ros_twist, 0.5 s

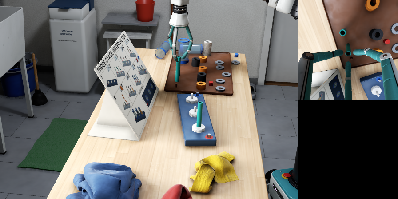R 579 -290 944, 0 0 -100, -47 88 0, 29, tips 0 -21 200, 19 11 200, -18 11 200. Base. Camera 1021 1438 1642, -16 -88 -46, -98 18 0

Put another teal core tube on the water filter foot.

twist: {linear: {x: -0.001, y: 0.000, z: -0.045}, angular: {x: 0.00, y: 0.00, z: 0.00}}
gripper: {position: 0.029}
thumb: {thumb_x: 0.000, thumb_y: 0.000, thumb_z: 0.000}
index: {index_x: 0.000, index_y: 0.000, index_z: 0.000}
middle: {middle_x: 0.000, middle_y: 0.000, middle_z: 0.000}
cmd_vel: {linear: {x: 0.000, y: 0.000}, angular: {z: 0.000}}
